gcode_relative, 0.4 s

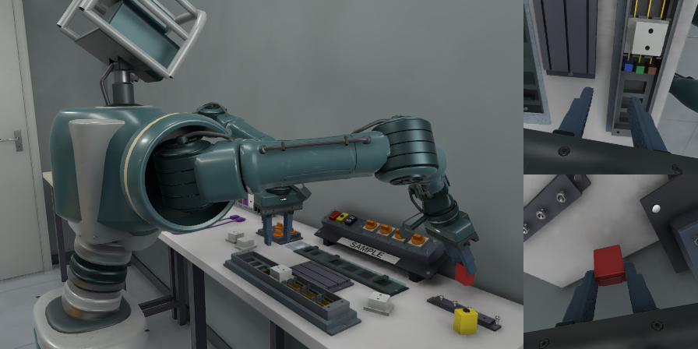R 641 -340 924, 44 -18 -88, 37 93 0, 33. L 375 -14 948, 1 6 -100, -99 14 -1, 42. Base. Camera -203 -780 1288, 56 81 -18, 82 -57 -1

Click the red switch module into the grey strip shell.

T1 G91 G1 X-40.7 Y55.5 Z42.1 A-0.2 B0.1 C-10.1 S1.4
T2 G91 G1 X49.7 Y81.1 Z0.8 A5.1 B-1.1 C-15.1 S42.1
